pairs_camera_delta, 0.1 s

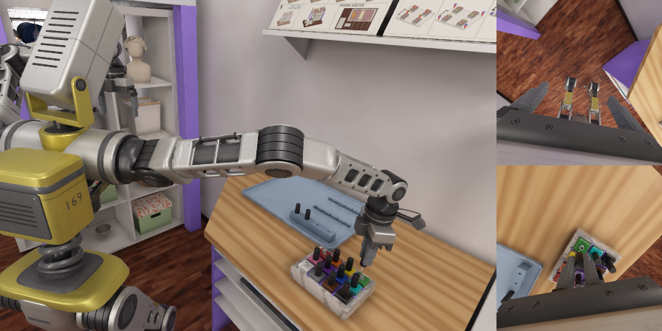R 301 234 738, -5 90 44, -8 44 -90, 16. L -453 -189 1018, -5 90 43, 98 13 -16, 110. Base. Camera 628, 5 -90 -43

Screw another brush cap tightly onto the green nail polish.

R: position x=+1 y=+6 z=-4 rotation rx=+0.0 ry=-4.6 rz=-2.0 grip=-6 | L: position x=+0 y=+0 z=+0 | base forward=+0 left=+0 turn_left=+0.0
